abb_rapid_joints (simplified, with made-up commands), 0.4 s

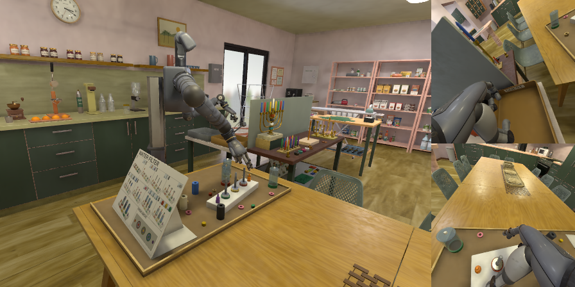R joints 35 83 -80 125 15 -70 157, 391 -421 936, 38 18 -91, 21 -97 -11, 96, tips 16 -12 123, 24 106 124, 7 106 126, -10 40 66, -22 39 60. L joints 4 32 11 117 51 -88 -21, 460 320 1018, 0 0 -100, -86 51 0, 28, tips 16 -17 107, 16 -77 108, 6 -44 74, -10 -41 66, -21 -39 59. Torso joints 839. Base. Camera 55 -1550 1361, 14 95 -27, 99 -14 3
T_ROB_R: MoveAbsJ [34.5,82.7,-80.1,124.7,14.7,-69.6,157.0], v10, fine, tool0;
T_ROB_R: g_MoveTo 96.0;
T_ROB_R: Set_thumb [15.6,-12.1,122.9];
T_ROB_R: Set_index [23.8,105.7,124.3];
T_ROB_R: Set_middle [6.6,105.8,125.9];
T_ROB_R: Set_ring [-10.0,40.0,66.1];
T_ROB_R: Set_little [-21.7,38.6,59.7];
T_ROB_L: MoveAbsJ [3.6,31.9,11.4,116.6,51.3,-87.7,-20.8], v10, fine, tool0;
T_ROB_L: g_MoveTo 28.3;
T_ROB_L: Set_thumb [16.4,-17.1,106.5];
T_ROB_L: Set_index [16.1,-77.2,107.7];
T_ROB_L: Set_middle [6.2,-43.5,74.1];
T_ROB_L: Set_ring [-9.8,-40.5,66.1];
T_ROB_L: Set_little [-21.0,-39.3,59.4];
Set_torso [838.8];
Set_base [0.0,0.0,0.0];

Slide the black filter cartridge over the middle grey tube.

T_ROB_R: MoveAbsJ [34.4,87.8,-79.6,126.2,16.9,-66.9,154.4], v80, fine, tool0;
T_ROB_R: g_MoveTo 67.0;
T_ROB_R: Set_thumb [14.9,8.6,124.2];
T_ROB_R: Set_index [23.6,86.8,125.7];
T_ROB_R: Set_middle [6.5,87.0,125.2];
T_ROB_R: Set_little [-21.0,39.4,59.0];
T_ROB_L: MoveAbsJ [3.5,31.9,11.5,116.8,51.3,-87.7,-20.8], v10, fine, tool0;
T_ROB_L: g_MoveTo 28.1;
T_ROB_L: Set_thumb [16.4,-16.7,106.3];
T_ROB_L: Set_index [15.9,-76.5,107.4];
T_ROB_L: Set_middle [6.3,-43.5,73.6];
T_ROB_L: Set_ring [-9.8,-40.6,65.6];
T_ROB_L: Set_little [-20.7,-39.3,59.3];
